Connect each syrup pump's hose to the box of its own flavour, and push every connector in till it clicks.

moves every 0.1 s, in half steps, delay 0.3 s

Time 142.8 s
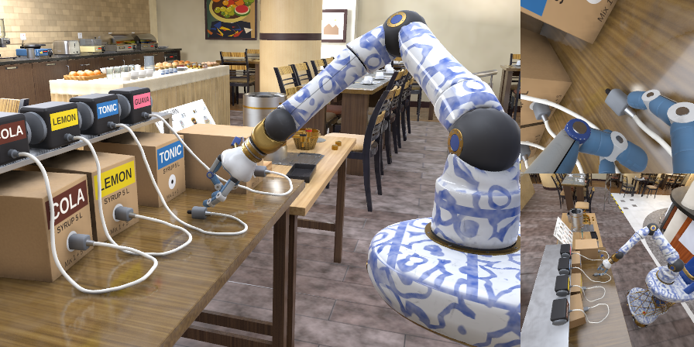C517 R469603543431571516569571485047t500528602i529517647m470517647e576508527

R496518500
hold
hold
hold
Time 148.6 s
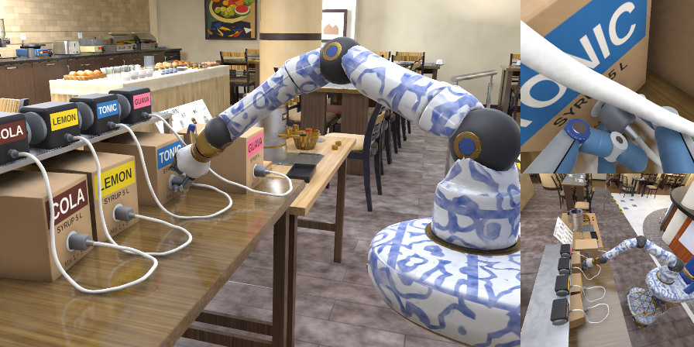C517 R447601576448562559581557510032t500528603i519511650m480510650e544519516

Ri506504499m495503499
Ri503502499m499501498
Ri502501498m499501498
Rm500501498
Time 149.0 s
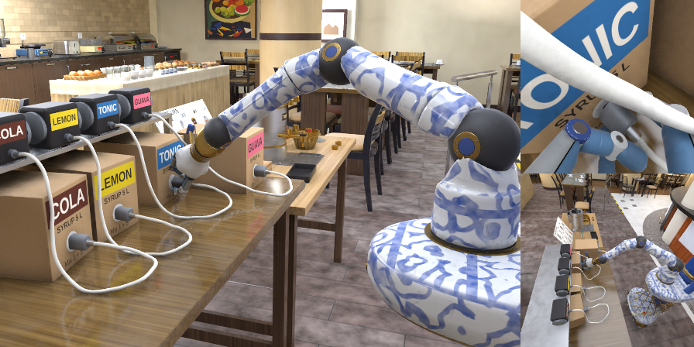C517 R447601577448562559581558511044t500528602i527515649m472515650e544520516

Rm500501498
hold
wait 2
R516502496501498502500
R532506492
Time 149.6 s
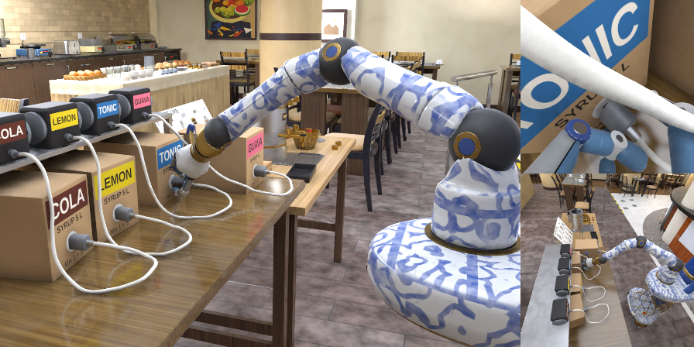C517 R447601577448562559581558511045t500528602i527516647m472516647e544520516

R540506489500498504500
R534506491500498504500
R522504495
hold
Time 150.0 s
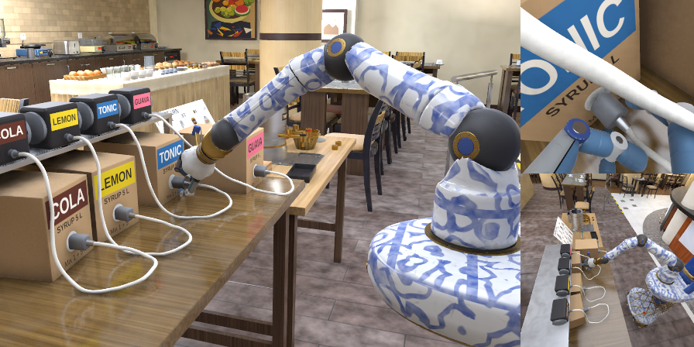C517 R452602575446561559580559512045t500528603i527516647m472516647e548517518

hold
hold
Ri492495500m508495500
Ri494497502m506497502
Ri494497502m506497502
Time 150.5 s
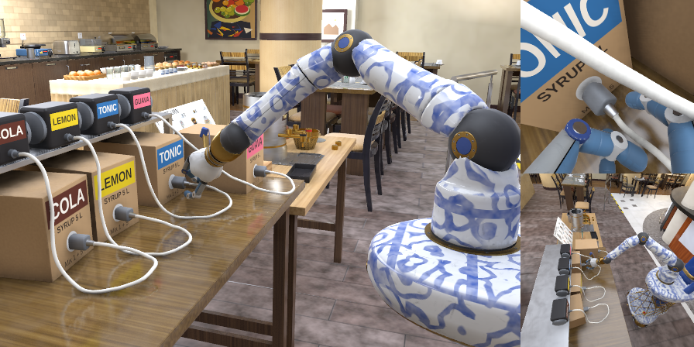C517 R455603574445560558579560512045t500528602i528516647m472516647e551516519

Ri493497501m506497501
Ri491495499m508495500
Ri491494498m508495499
Ri492495498m509495498
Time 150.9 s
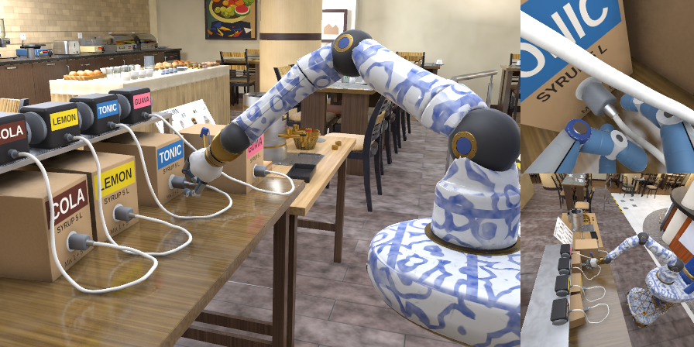C517 R455603574445560558579560512035t500528602i521512649m479512649e551516519

hold
Ri494496498
Ri492496497m503498499
Ri491495495m505497498
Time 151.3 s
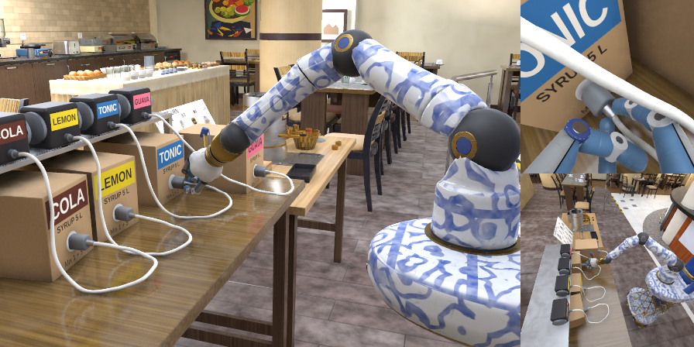C517 R455603574445560558579560512021t500528602i512507648m488507647e551516519

Ri490495494m507496497
Rm510496496
R496498500m512497495
R492494502t500500498i492498495m513498494
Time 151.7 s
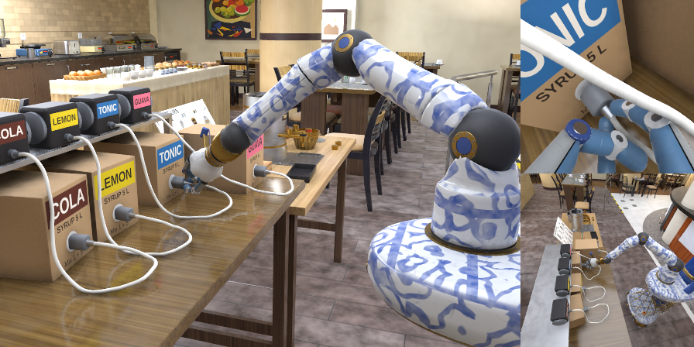C517 R455603574445560558579560512019t500528603i510505647m487506647e551516519

R486494503
R479496503
R474496503i498499500m500498499
R475496505i496495500m500493499
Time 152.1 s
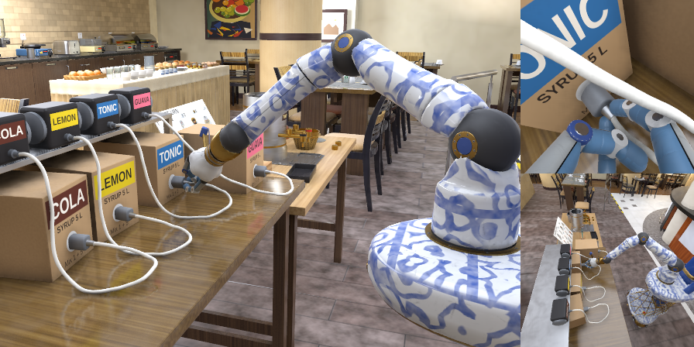C517 R454602575446560558579560512021t500528601i512508646m490509647e550516519

R475498505t500500501i496492500m501487498
R480498502501498502500i496489499m504485497
R483498502t500500502i495485496m505485496e498512505
R484502504i494484494m506484495
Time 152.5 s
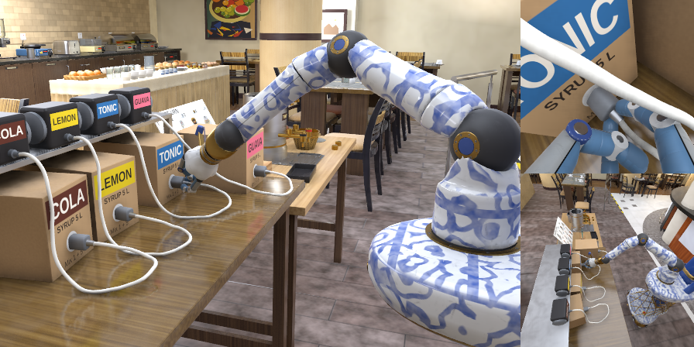C517 R451601575446561559580559512026t500528601i513512649m486511648e547517517

R489502504
R497504504
R504502503
R509500500
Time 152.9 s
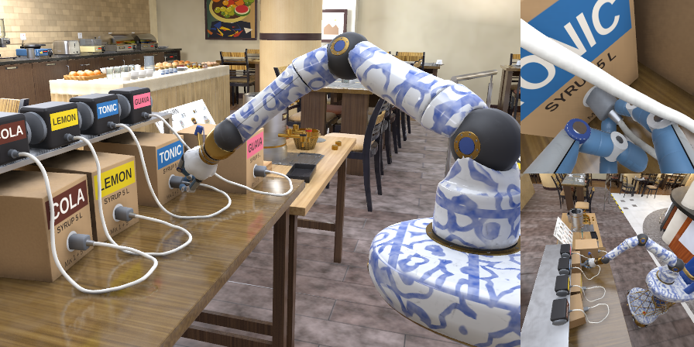C517 R452602575446561558580559512024t500528603i513509649m486509648e548517518

R508498498i494490495m506502498
Ri494491495m509508497
Ri495492496m507509498
Rm506509498
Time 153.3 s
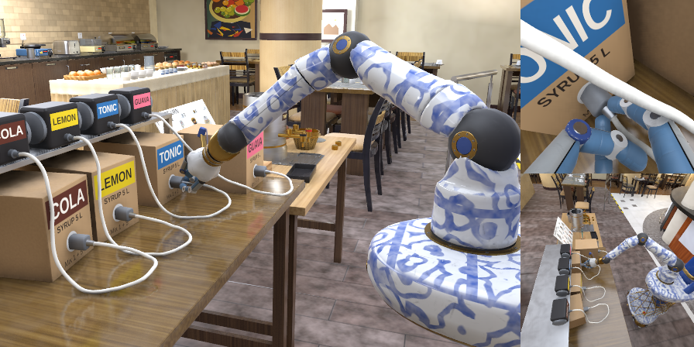C517 R454602575445560558579560513019t500528603i512499646m488501646e550516519

Rt500500497m507509498
Ri506504500m496506500
Ri505505500m494503499
Rm492499499
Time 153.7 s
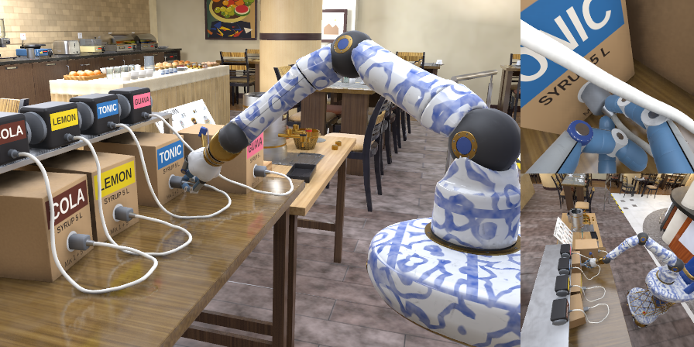C517 R454602575445560558579560512020t500528602i513498646m489508646e550516519

Ri505505500m492499499
Ri504507499m491503500
R500500500t500500501i504508500m491506501
Ri506509501m490507502
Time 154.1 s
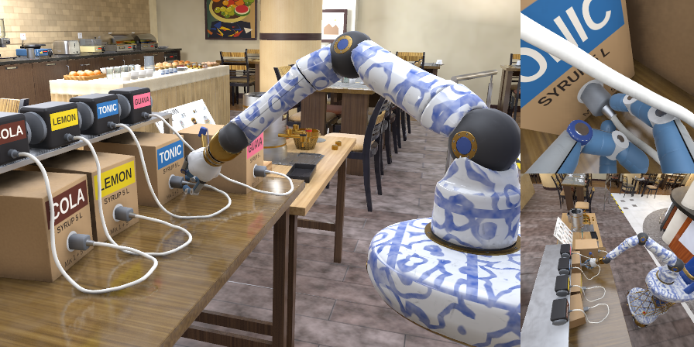C517 R454602575445560558579560513028t500528600i518503646m482509645e550516519

Rt500500502i508508501
Rt500500502i508507501
hold
hold
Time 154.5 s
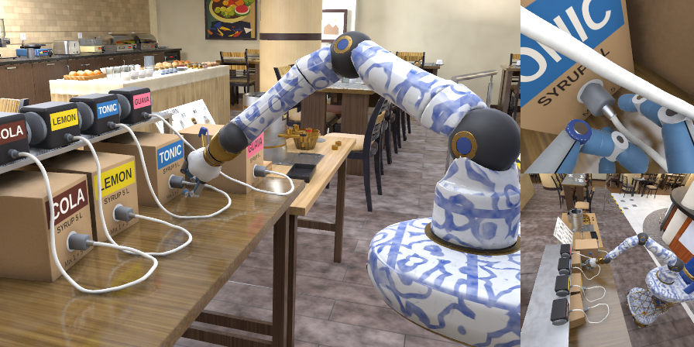C517 R454602575445560558579560513043t500528601i525513646m471516647e550517519

hold
hold
R500484479
R502466458
R515452441
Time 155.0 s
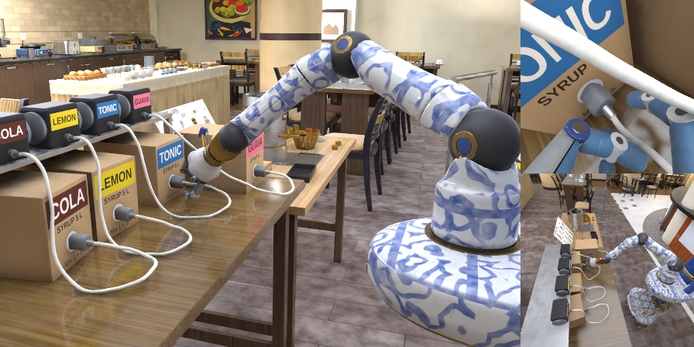C517 R454602575445560558579560513047t500528603i529516647m470517647e550517519

R533446436
R548444437
R556450444e546434475
R547462456e539450480
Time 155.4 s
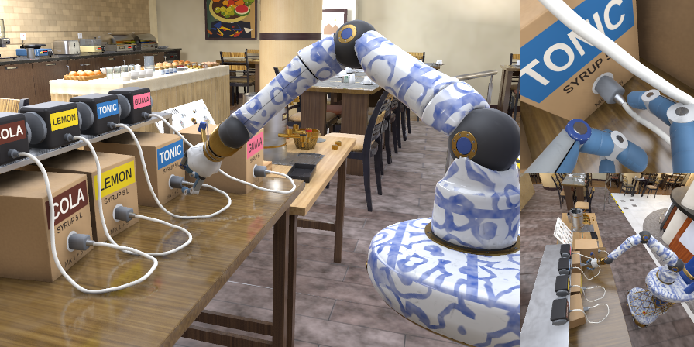C517 R456595565445560558579560513048t500528602i529517647m470517647e554505515

R534474470
R517486486
hold
hold
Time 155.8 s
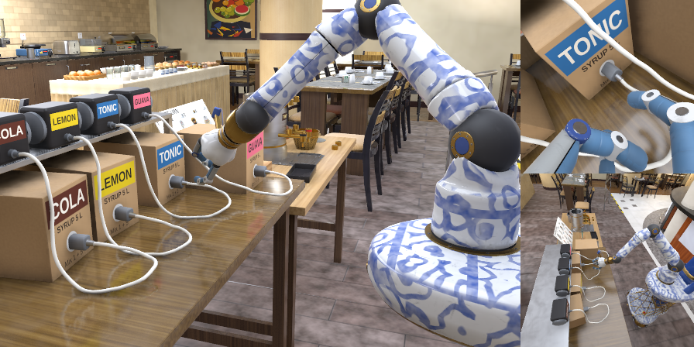C517 R466585555445559559579560513047t500528603i529517647m470517647e562494511

hold
Rt500496511i510505500m490506500
Rt500488522i514508502m486508502
Rt500487521i514508501m486508501
